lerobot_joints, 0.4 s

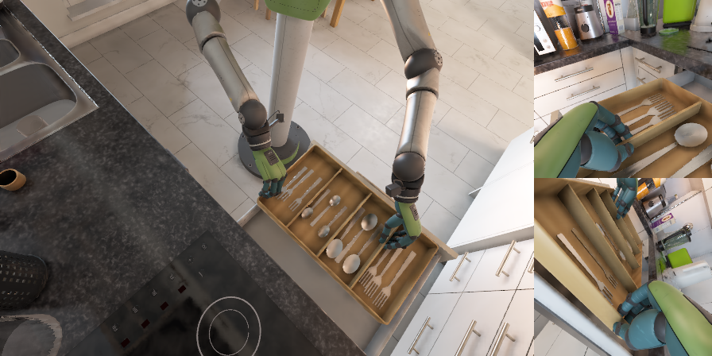R joints 74 -3 -93 45 70 -30 -13, 716 131 116, 36 -5 -93, 45 89 12, 0, tips 16 41 124, 22 55 125, 4 57 125, -12 58 120, -28 54 109. L joints 54 42 -50 51 32 -44 80, 751 492 104, 40 -22 -89, -56 -83 -5, 0, tips 18 -42 124, 24 -56 126, 4 -54 125, -12 -51 122, -28 -51 109. Camera 1019 185 801, -44 -9 -90, -32 95 6
{"right_j1.pos": 74.4, "right_j2.pos": -2.8, "right_j3.pos": -92.8, "right_j4.pos": 44.5, "right_j5.pos": 69.7, "right_j6.pos": -30.5, "right_j7.pos": -13.4, "right_grip.pos": 0, "right_thumb_x.pos": 16.2, "right_thumb_y.pos": 41.3, "right_thumb_z.pos": 123.7, "right_index_x.pos": 21.9, "right_index_y.pos": 54.6, "right_index_z.pos": 124.9, "right_middle_x.pos": 3.9, "right_middle_y.pos": 56.8, "right_middle_z.pos": 124.9, "right_ring_x.pos": -11.9, "right_ring_y.pos": 57.7, "right_ring_z.pos": 120.5, "right_little_x.pos": -27.8, "right_little_y.pos": 53.9, "right_little_z.pos": 109.5, "left_j1.pos": 53.8, "left_j2.pos": 42.0, "left_j3.pos": -50.3, "left_j4.pos": 51.4, "left_j5.pos": 31.8, "left_j6.pos": -44.0, "left_j7.pos": 80.5, "left_grip.pos": 0, "left_thumb_x.pos": 17.8, "left_thumb_y.pos": -41.5, "left_thumb_z.pos": 123.8, "left_index_x.pos": 23.8, "left_index_y.pos": -56.2, "left_index_z.pos": 125.9, "left_middle_x.pos": 4.3, "left_middle_y.pos": -53.7, "left_middle_z.pos": 125.2, "left_ring_x.pos": -11.9, "left_ring_y.pos": -51.1, "left_ring_z.pos": 121.5, "left_little_x.pos": -27.7, "left_little_y.pos": -50.7, "left_little_z.pos": 109.0}

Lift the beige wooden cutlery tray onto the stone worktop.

{"right_j1.pos": 74.3, "right_j2.pos": -1.6, "right_j3.pos": -92.7, "right_j4.pos": 46.8, "right_j5.pos": 67.9, "right_j6.pos": -29.3, "right_j7.pos": -10.7, "right_grip.pos": 0, "right_thumb_x.pos": 21.1, "right_thumb_y.pos": 73.7, "right_thumb_z.pos": 106.3, "right_index_x.pos": 19.3, "right_index_y.pos": 38.8, "right_index_z.pos": 117.4, "right_middle_x.pos": 4.0, "right_middle_y.pos": 49.0, "right_middle_z.pos": 121.3, "right_ring_x.pos": -11.9, "right_ring_y.pos": 54.7, "right_ring_z.pos": 119.5, "right_little_x.pos": -27.8, "right_little_y.pos": 53.9, "right_little_z.pos": 109.5, "left_j1.pos": 54.1, "left_j2.pos": 42.8, "left_j3.pos": -50.0, "left_j4.pos": 53.2, "left_j5.pos": 31.7, "left_j6.pos": -45.0, "left_j7.pos": 80.3, "left_grip.pos": 0, "left_thumb_x.pos": 17.8, "left_thumb_y.pos": -75.5, "left_thumb_z.pos": 104.8, "left_index_x.pos": 19.0, "left_index_y.pos": -34.6, "left_index_z.pos": 115.8, "left_middle_x.pos": 5.2, "left_middle_y.pos": -44.1, "left_middle_z.pos": 119.4, "left_ring_x.pos": -11.8, "left_ring_y.pos": -46.1, "left_ring_z.pos": 119.3, "left_little_x.pos": -27.8, "left_little_y.pos": -51.5, "left_little_z.pos": 109.0}
